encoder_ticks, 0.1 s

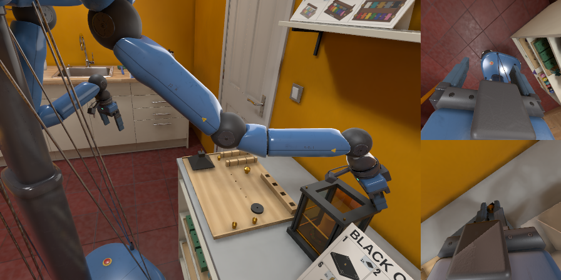R joints 61 44 54 2 -62 -3, 433 -853 226, 30 -50 -81, -86 -52 0, 17. L joints 6 -27 138 0 -99 0, 302 239 157, 21 2 -98, 10 -99 0, 94. Torso joints 831. Base. Camera -267 -736 671, 72 50 -48, 59 -80 6
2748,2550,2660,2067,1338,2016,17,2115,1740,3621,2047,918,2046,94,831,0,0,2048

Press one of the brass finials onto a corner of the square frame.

2747,2554,2653,2067,1337,2016,28,2114,1740,3621,2047,918,2047,94,831,0,0,2048
